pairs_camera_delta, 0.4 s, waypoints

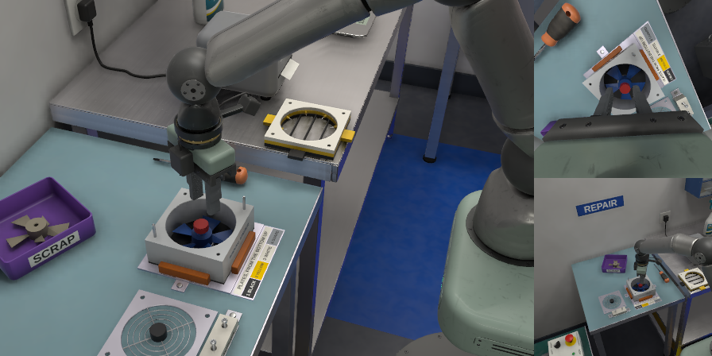R -98 32 1023, 0 76 65, 64 50 -58, 35. Base. Camera 1586, 0 -76 -65

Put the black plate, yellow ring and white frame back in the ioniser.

position x=+50 y=-53 z=+42 rotation rx=+0.0 ry=-6.7 rz=-5.5 grip=-16 | base forward=+0 left=+0 turn_left=+0.0
